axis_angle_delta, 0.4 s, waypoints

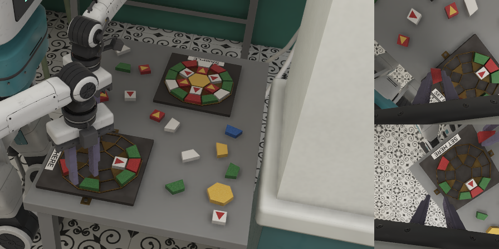R 355 -305 948, 0 0 -100, 71 71 0, 37. L 298 -84 909, 0 1 -100, 83 -56 -1, 26. Base. Camera 655 -1116 1896, -8 73 -68, 98 18 8

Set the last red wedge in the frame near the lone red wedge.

right position: 0.0 0.0 0.0; rotation: 0.91 -0.38 0.16 0.1
left position: -1.3 -5.8 -1.1; rotation: -0.13 -0.10 0.99 3.8; gripper: 1.7
